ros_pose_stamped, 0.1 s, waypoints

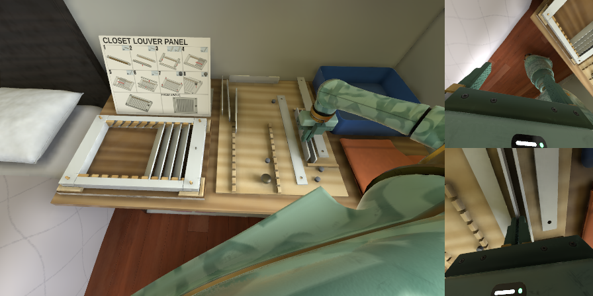R 345 -507 832, 0 0 -100, -50 -86 0, 4. L 392 413 1248, 0 0 -100, 0 -100 0, 110. Base. Head -28 56. Camera 118 -33 1394, 49 -26 -83, -47 -88 0
right_pose: {position: {x: 0.3451, y: -0.5070, z: 0.8315}, orientation: {x: 0.965, y: -0.260, z: 0.001, w: 0.001}}
right_gripper: {position: 0.0037}
left_pose: {position: {x: 0.3917, y: 0.4129, z: 1.2477}, orientation: {x: -1.000, y: 0.000, z: 0.001, w: 0.001}}
left_gripper: {position: 0.1100}
base: {forward: 0.0000, left: 0.0000, turn_left: 0.000}
head: {pan: -0.488, tilt: 0.978}

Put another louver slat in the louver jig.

right_pose: {position: {x: 0.3451, y: -0.5070, z: 0.8615}, orientation: {x: 0.965, y: -0.260, z: 0.003, w: -0.006}}
right_gripper: {position: 0.0000}
left_pose: {position: {x: 0.3916, y: 0.4133, z: 1.2483}, orientation: {x: -1.000, y: 0.000, z: 0.001, w: 0.000}}
base: {forward: -0.0005, left: -0.0002, turn_left: -0.001}
head: {pan: -0.481, tilt: 0.976}
